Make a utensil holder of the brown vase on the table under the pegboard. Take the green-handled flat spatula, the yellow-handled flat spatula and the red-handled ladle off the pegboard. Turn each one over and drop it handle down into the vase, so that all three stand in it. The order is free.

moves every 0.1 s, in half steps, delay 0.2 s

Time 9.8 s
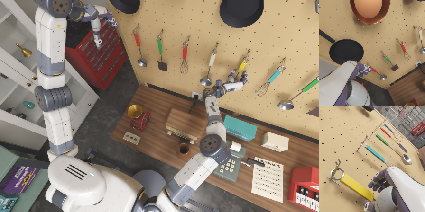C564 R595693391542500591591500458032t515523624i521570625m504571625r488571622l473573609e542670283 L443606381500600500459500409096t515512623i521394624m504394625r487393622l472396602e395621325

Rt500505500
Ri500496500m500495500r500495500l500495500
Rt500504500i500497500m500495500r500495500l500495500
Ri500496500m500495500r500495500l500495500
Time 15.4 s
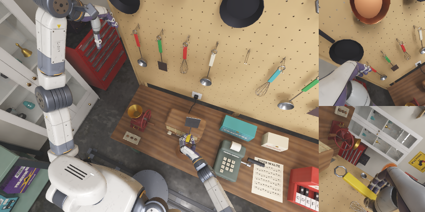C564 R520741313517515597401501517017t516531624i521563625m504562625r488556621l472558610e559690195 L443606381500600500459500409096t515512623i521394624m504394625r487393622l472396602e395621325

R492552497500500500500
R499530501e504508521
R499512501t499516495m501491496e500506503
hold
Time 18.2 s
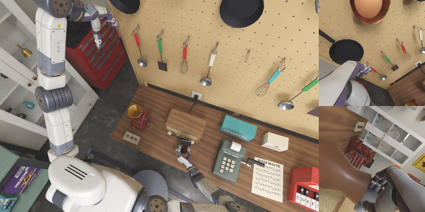C564 R517786310518515597402500518031t515523625i521570625m504570625r487569621l472572610e562710221 L443606381500600500459500409096t515512623i521394624m504394625r487393622l472396602e395621325

hold
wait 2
Le489494497
hold
Le490488490
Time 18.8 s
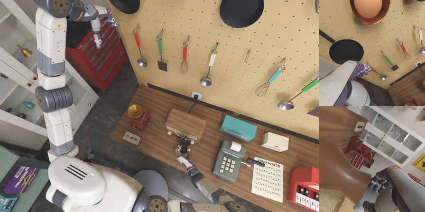C564 R517786310518515597402500518031t515523625i521570625m504570625r487570622l472573610e562709221 L444606381500600500459500409096t515512623i521394624m504394625r487393622l472396602e395621324

hold
Le494488486
hold
L500500500e496488484
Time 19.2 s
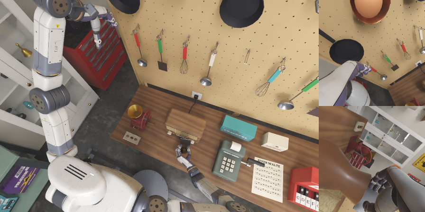C564 R517786309518515597402500518031t515523625i521570625m504570625r487570622l472573610e562709221 L443606381500600500459500409096t515512623i521394624m504394625r487393622l472396602e393619323

Le496490484
R500498497t500494500i500507500m500506500r500506500l500506499 L500504503t500489501i500511501m500512500r500512500l500509504
R497496489 L504512504
R497492475 L509530511501496496500t500487501i500513500m500512500r500511500l500506503
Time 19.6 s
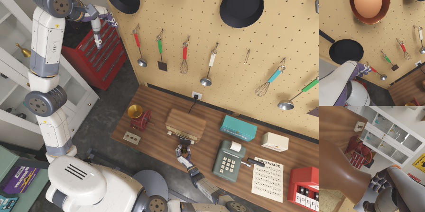C564 R517786309518515597402500518034t515522625i521571625m504571625r487572622l472574609e562709221 L444606381500600500459500409096t515509624i521398625m504397625r488397622l472398604e392617320

R496488459 L514550517504492490500t500488500i500511500m500512500r500512500l501508503
R503480452 L516564521507486482500t500488500i500512500m500512500r500512500l501514503
R514472449 L516570521510480470500t500489500i500512500m500512500r500512500l500511502
R530464450 L516574521514474460500t500498500i500501500m500501500r500506500l500506500
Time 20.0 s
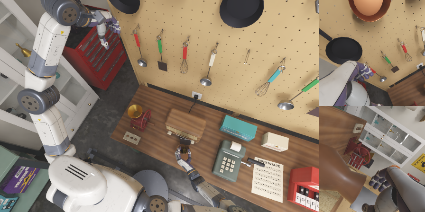C564 R517784302518515597402500518044t515517624i521576625m504576625r487576622l472579609e562706215 L447615385506600503464505407063t515492625i521415625m504414625r488414622l473412609e379618324

R551456449 L520586525518474450500t501486498i500506499m500504499r500506500l500505500e394526513
R571450449 L524600530520478441500t500497500i500504500m500505500e397536513
R586446453 L527610532513498433500t500497500m500505500e400560530
R597446462 L527608535505524432500t500492499i500505500m500502500e405590550
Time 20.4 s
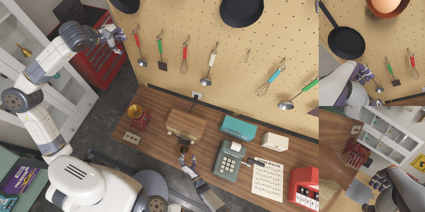C564 R527775292518515597402500518044t515517624i521576625m504576625r487576622l472579609e560696201 L452632391536591518486525404044t516481624i521423625m504421625r488422622l473420609e358624328

R599452474 L523598537498544442500t501477495i500512498m500505499e424608560
R592460484 L518582535493552453500t500502500i500499500m500501500
R582468491 L518566535489554460500
R568476494 L520560534484548465500
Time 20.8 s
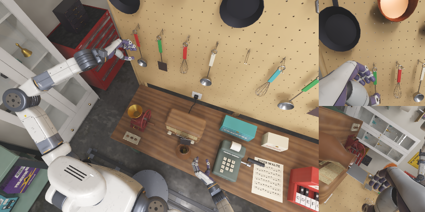C564 R546765285517515597402500518044t515517624i521576625m504576625r487576622l472579609e556688189 L458651396573569504474532409026t516469622i521431624m504426625r488423622l473421609e343644338

R555482496 L520558534480544466500m500499500
R542486497 L520562534477526466500e519614544
R530488499 L520572534472492463500e503558517
R517492500 L521566524473468468500e494486494
